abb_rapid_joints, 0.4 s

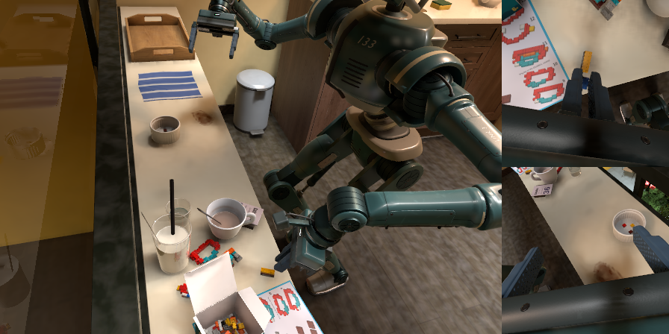R joints 31 52 -5 117 -82 80 -25, 444 -207 231, 34 75 -56, 91 -41 -1, 110. L joints 69 89 -82 109 -92 56 -7, 428 415 54, 34 -17 -92, -45 -89 0, 9. Torso joints 291. Camera 665 751 666, -29 -69 -67, -95 29 10
T_ROB_R: MoveAbsJ [30.8,52.2,-5.1,117.1,-82.3,80.5,-25.3], vmax, fine, tool0;
T_ROB_R: g_MoveTo 110.0;
T_ROB_L: MoveAbsJ [69.2,88.6,-81.7,109.4,-92.2,56.1,-6.7], vmax, fine, tool0;
T_ROB_L: g_MoveTo 9.1;
Set_torso [290.8];

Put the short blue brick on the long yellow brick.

T_ROB_L: MoveAbsJ [68.8,86.3,-81.8,108.1,-93.4,55.9,-5.5], vmax, fine, tool0;
T_ROB_L: g_MoveTo 8.1;
